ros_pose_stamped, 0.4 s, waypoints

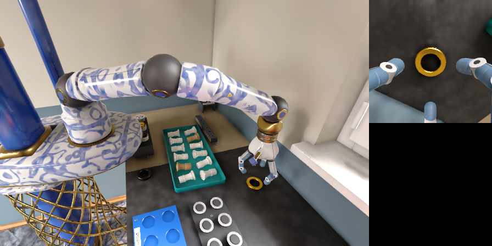R 640 -165 853, 0 1 -100, -22 98 1, 76, tips 0 -46 146, 40 23 146, -40 23 146. Base. Camera 330 -597 1354, 10 84 -53, 99 -13 -3
pose: {position: {x: 0.6398, y: -0.1652, z: 0.8531}, orientation: {x: -0.109, y: 0.994, z: 0.003, w: 0.003}}
gripper: {position: 0.0757}
thumb: {thumb_x: 0.0000, thumb_y: -0.0461, thumb_z: 0.1465}
index: {index_x: 0.0395, index_y: 0.0226, index_z: 0.1463}
middle: {middle_x: -0.0399, middle_y: 0.0228, middle_z: 0.1461}
base: {forward: 0.0000, left: 0.0000, turn_left: 0.000}

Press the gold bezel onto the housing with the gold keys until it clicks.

pose: {position: {x: 0.6401, y: -0.1651, z: 0.8475}, orientation: {x: -0.109, y: 0.994, z: -0.002, w: 0.006}}
gripper: {position: 0.0765}
thumb: {thumb_x: 0.0000, thumb_y: -0.0463, thumb_z: 0.1465}
index: {index_x: 0.0403, index_y: 0.0227, index_z: 0.1463}
middle: {middle_x: -0.0402, middle_y: 0.0229, middle_z: 0.1461}
base: {forward: 0.0001, left: -0.0001, turn_left: 0.000}
